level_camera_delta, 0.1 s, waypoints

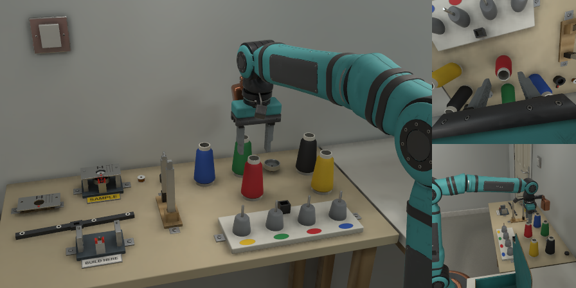R 100 592 1104, 0 100 0, -97 0 -26, 58. Camera 734, 1 47 88, 100 -1 0

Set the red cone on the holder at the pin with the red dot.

R500522500
